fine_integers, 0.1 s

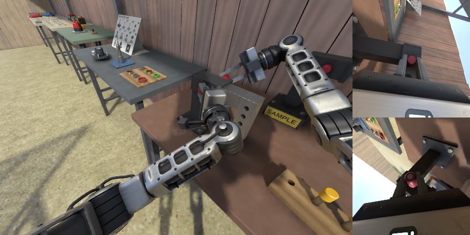R 603 -243 183, 19 82 -53, -52 -38 -76, 25. L 525 -136 183, 100 2 0, 0 -1 100, 22. Base. Camera 123 -7 419, 76 -8 -65, -11 -99 0
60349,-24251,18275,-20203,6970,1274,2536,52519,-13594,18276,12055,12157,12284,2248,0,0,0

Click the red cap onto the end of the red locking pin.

59825,-23499,18118,-20185,6973,1277,1533,52964,-14129,18080,12139,12076,12154,1296,-14,12,3
